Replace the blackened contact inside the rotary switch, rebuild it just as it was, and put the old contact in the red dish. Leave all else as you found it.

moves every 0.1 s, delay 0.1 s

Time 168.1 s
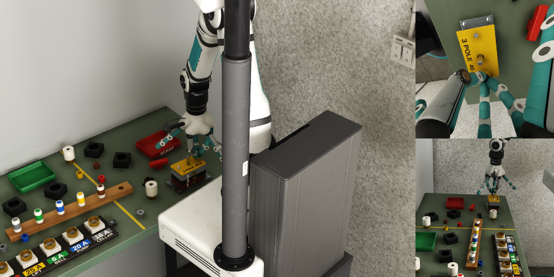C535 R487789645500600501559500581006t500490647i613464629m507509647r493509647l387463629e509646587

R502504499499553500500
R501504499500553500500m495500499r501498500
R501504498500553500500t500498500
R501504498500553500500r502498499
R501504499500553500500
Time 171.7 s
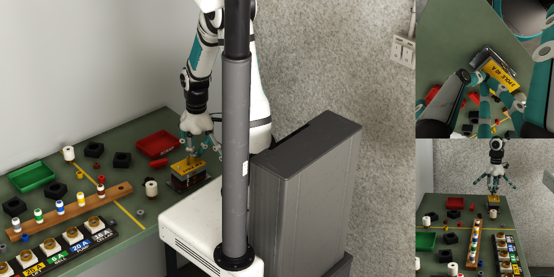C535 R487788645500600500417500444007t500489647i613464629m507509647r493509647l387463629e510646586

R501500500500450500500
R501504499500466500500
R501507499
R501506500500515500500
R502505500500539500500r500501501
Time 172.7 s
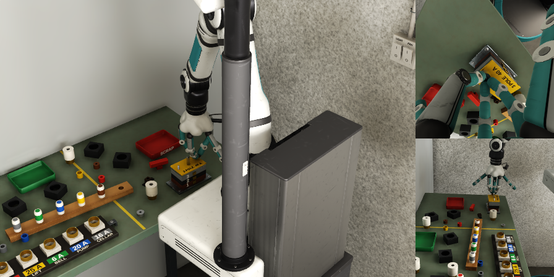C535 R487789645500600501405500469006t500489647i613464629m508509647r494508646l387463629e509646587

R502505499500553500500m498500499
R502505499499553500500r498503503
R502505499499553500500r497503503
R502505498499553499500
R502505498499553500500
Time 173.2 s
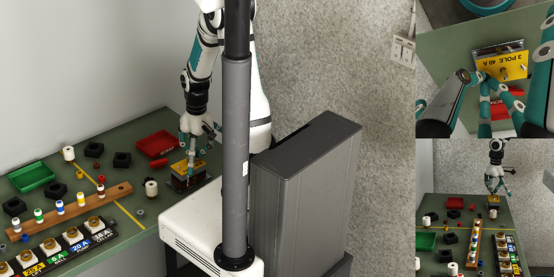C535 R487789646499600501416499554006t500489647i613464629m508509647r495508646l387463629e510646587

R502505498499553500500r496504503
R501505498499553500500
R501505498499553500500
R501505498499553500500r496505504
R501505498499553500500t500500499
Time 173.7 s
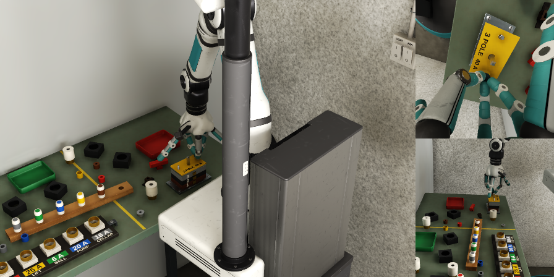C535 R487789646500600501510499600006t500489647i613464629m508509647r494508646l387463629e509646587

R501505498500553500500
R500505498500553501500r495506504
R500505498499552501500
R500505498499553501500
R500505499500553500500t500500501r495507505
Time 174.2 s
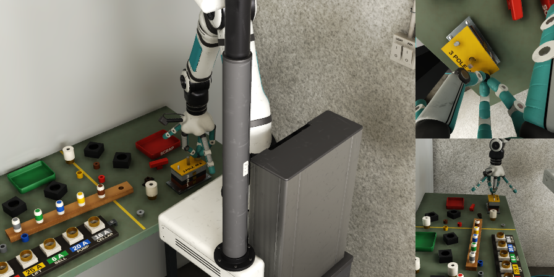C535 R488789645500600500588500547006t500489646i613464629m508509647r494508646l387463629e510646587

R500505499500553500500t500501500m498498499r499502502
R500505499500553501500t500500501m499500500
R500505499500553501500m499499500r499502501
R500505500500539500500
R500504500500518500500r498503502
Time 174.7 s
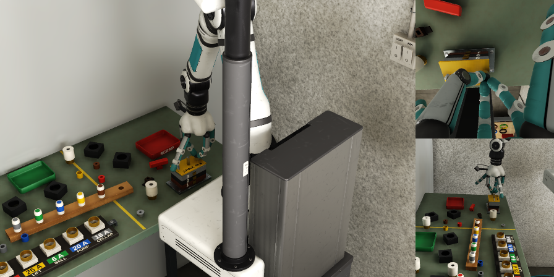C535 R488790645500600500589500454006t500489647i613464629m508509647r494508645l387463629e509646587

R500504500
hold
Rr498503503
R500501500r497503503
R500497500
R501496500500487500500r497503503
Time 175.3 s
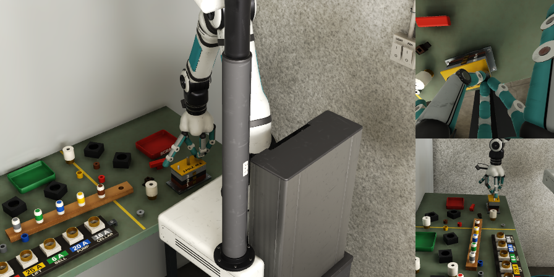C535 R487789645500600500585500447007t500489647i613464629m508509648r494509647l387463629e509646587

R501497499500465500500r500501500
R501499499500452500500r501499499
R501500500500449500500r502498498
R501499500500449501500
R501499500500449501500
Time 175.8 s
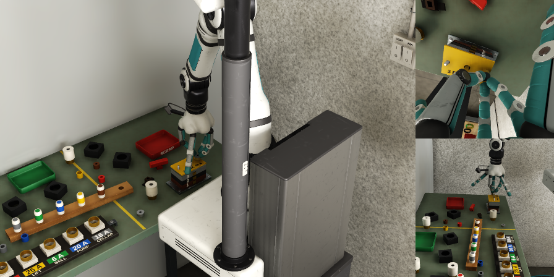C535 R487789645500600500598500518007t500489647i613464629m507509647r493510647l387463629e510646587

R501500499500448500500
R501500499500448500500
R500499500500449500500
R501499500500449500500
R501500500500448500500
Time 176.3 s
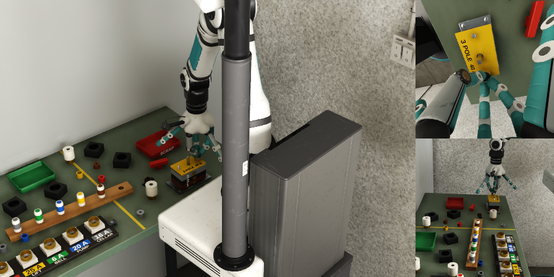C535 R487788645500600500539500592007t500489647i613464629m507509647r493509647l387463629e510646586

R501500499500448500500
R500499499500449500500
R500499500500449500500
R501500500500448500500
R501500500500448500500
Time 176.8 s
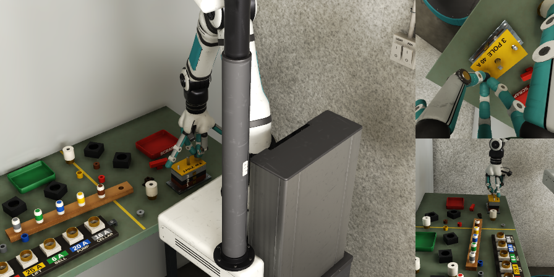C535 R487788645500600500444500583007t500489647i613464629m507509647r493509647l387463629e510646586

R501499500500449500500
R501499499500449500500
R501499499500448500500
R501500500500448500500
R501500500500449500500
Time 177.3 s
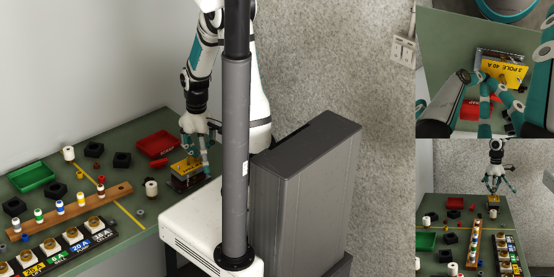C535 R487788645500600500400500498007t500489647i613464629m507509647r493509647l387463629e510646586

R501499500500449500500
R500499499500448501500
R500499499500448501500
R501500500501449500500
R501502500501459500500
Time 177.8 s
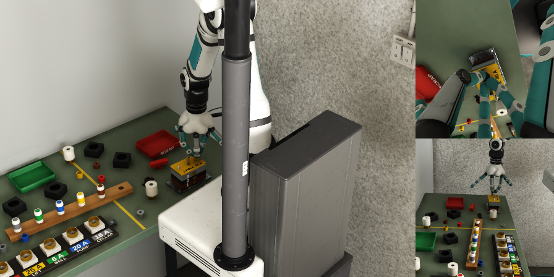C535 R487789645500600500455500411007t500489647i613464629m507509647r493509647l387463629e510646587

R501506499500479500500
R501507499500504500500
R501506500500530500500
R501506500500547500500m499502500
R501506501500553500500m499503501
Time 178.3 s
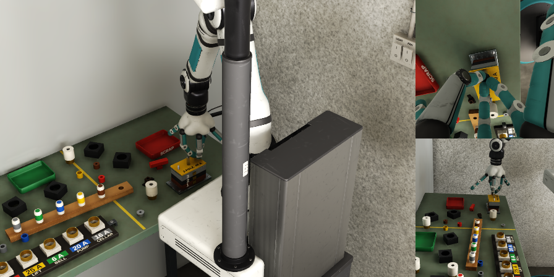C535 R487789645500600500446500416005t500489647i613464629m507507646r493508646l387463629e509646587

R502505501500553500500r501501501
R502505500500553500500t500500499m498504501
R502505500500553500500r501501501
R502505499499553499500
R502505499499553499500m497504501
